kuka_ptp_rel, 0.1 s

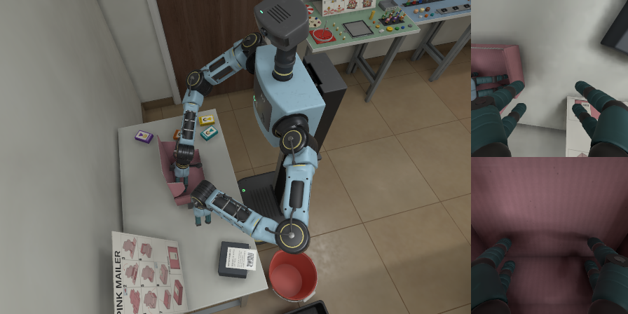R joints 60 9 -98 73 47 -66 -14, 497 3 826, 29 0 -96, 0 100 -1, 104, tips 19 -60 131, 19 60 131, -19 61 131, -19 -60 131. L joints 54 70 -70 121 71 -72 -40, 423 243 970, 15 -15 -98, 0 99 -15, 69, tips 19 43 131, 19 -43 131, -19 -43 131, -19 42 131. Torso joints 801. Base. Camera 378 667 2016, -12 -51 -85, -97 25 -1

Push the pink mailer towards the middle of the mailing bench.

R: PTP_REL {A1 -0.01, A2 -0.13, A3 0.00, A4 -0.16, A5 0.02, A6 -0.02, A7 -0.04}
R: GRIP(104.3)
L: PTP_REL {A1 -0.03, A2 0.07, A3 0.00, A4 -0.07, A5 0.07, A6 0.09, A7 -0.13}
L: GRIP(69.2)
SET_base({forward 1.2, left 0.2, turn_left -0.02})
